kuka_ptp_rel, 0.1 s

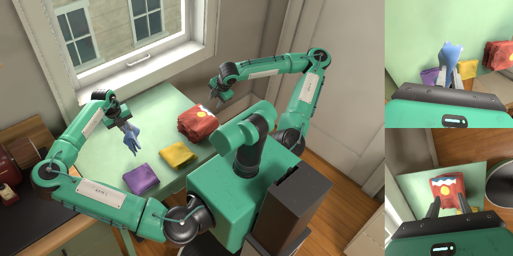R joints 130 64 -114 131 94 -80 -26, 475 -278 961, 31 0 -95, -95 -1 -31, 44. L joints 107 37 -101 94 -63 79 39, 600 121 941, -8 -27 -96, -25 -93 28, 14. Torso joints 489. Base. Camera -249 470 1912, 51 -44 -74, -64 -77 1

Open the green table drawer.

R: PTP_REL {A1 0.11, A2 0.10, A3 0.05, A4 0.17, A5 0.03, A6 -0.07, A7 0.08}
L: PTP_REL {A1 0.09, A2 0.09, A3 0.02, A4 0.23, A5 -0.02, A6 -0.03, A7 0.14}
L: GRIP(7.5)
SET_base({forward -3.0, left 0.0, turn_left 0.00})
